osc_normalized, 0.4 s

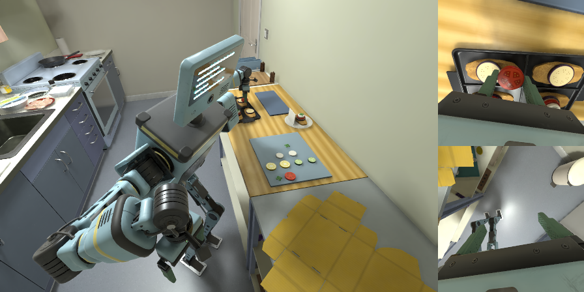R 378 -411 256, 0 0 -100, 0 -100 0, 110. L -33 793 63, 1 -1 -100, 59 -80 1, 52. Base. Camera 613 -579 823, -43 65 -62, 86 52 -6

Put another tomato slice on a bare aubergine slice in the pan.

[0.000, 0.000, 0.000, 0.000, 0.000, 0.000, -1.00, -0.235, 0.165, -0.108, 0.000, 0.000, 0.000, 0.09, 0.000, 0.000, 0.000]
